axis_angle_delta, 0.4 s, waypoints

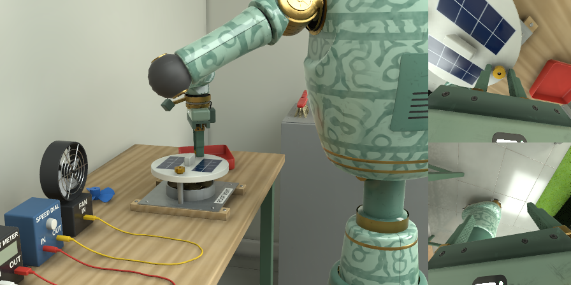R 373 -294 -9, 0 0 -100, 0 -100 0, 110. L 264 404 116, 0 0 -100, 100 -9 0, 34. Base. Camera -1179 735 545, 93 -24 -27, -25 -97 -1

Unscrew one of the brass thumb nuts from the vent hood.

right position: 0.0 0.0 0.0
left position: 0.0 0.1 -0.1; rotation: 0.00 -0.01 -1.00 54.7
base: 0.0 0.0 0.0
